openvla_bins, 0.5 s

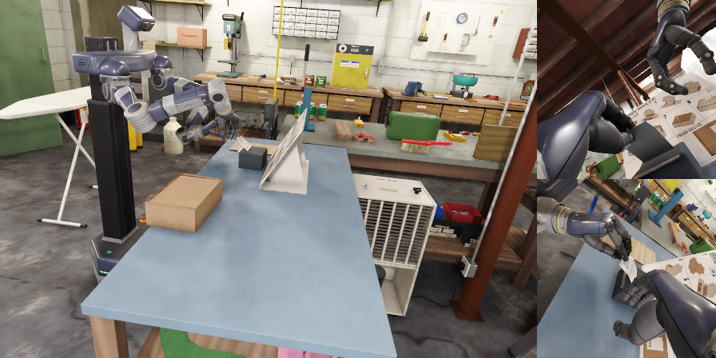R -177 -174 1458, -7 92 39, 36 -34 87, 34, tips 15 22 124, 21 71 125, 4 71 125, -12 72 122, -28 74 110. L -173 -211 1592, 91 42 -1, -37 83 41, 0, tips 15 -41 124, 22 -51 126, 4 -52 125, -12 -47 121, -28 -49 109. Base. Camera 575, 7 -92 -38

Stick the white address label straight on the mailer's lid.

128 128 128 128 128 128 90 128 128 128 128 128 128 128 128 128 128 128 128 128 128 128 95 114 106 128 130 129 0 128 128 128 128 128 128 128 128 128 128 128 128 128 128 128 128 128 128
